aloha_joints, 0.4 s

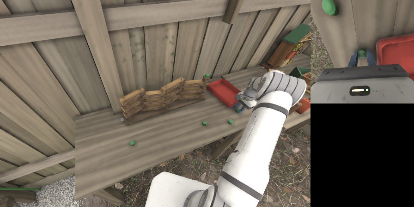R joints 19 58 69 0 53 34, 701 -219 17, 0 0 -100, 79 61 0, 25. Torso joints 534. Base. Head 16 48. Camera 0 171 713, 64 18 -74, 27 -96 0
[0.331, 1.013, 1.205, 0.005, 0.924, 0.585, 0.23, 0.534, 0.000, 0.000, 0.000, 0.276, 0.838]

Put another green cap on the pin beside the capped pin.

[0.330, 0.962, 1.207, 0.005, 0.972, 0.586, 0.12, 0.534, 0.000, 0.000, 0.000, 0.274, 0.838]
